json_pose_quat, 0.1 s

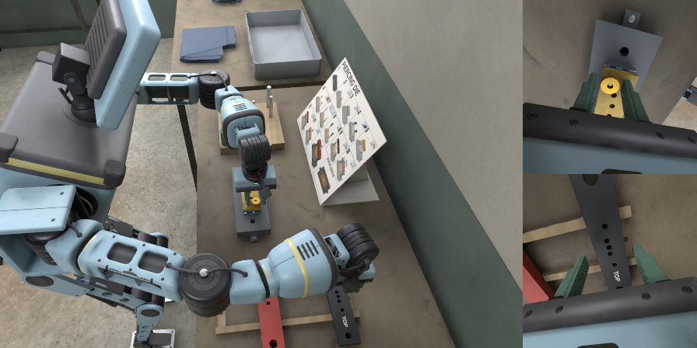R 677 -338 889, 0 0 -100, 100 0 0, 66. L 495 -49 901, 0 0 -100, -100 0 0, 35. Base. Camera 446 -709 1757, 7 66 -75, 99 -11 -1
{"right": {"position": [0.677, -0.338, 0.889], "rotation": [0.001, 0.708, 0.706, 0.002], "gripper": 0.066}, "left": {"position": [0.495, -0.049, 0.901], "rotation": [0.001, -0.707, 0.707, 0.001], "gripper": 0.035}, "base": [0.000, 0.000, 0.000]}

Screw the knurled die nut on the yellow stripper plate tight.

{"right": {"position": [0.677, -0.338, 0.888]}, "left": {"position": [0.495, -0.049, 0.900], "rotation": [0.000, -0.866, 0.500, 0.001]}}
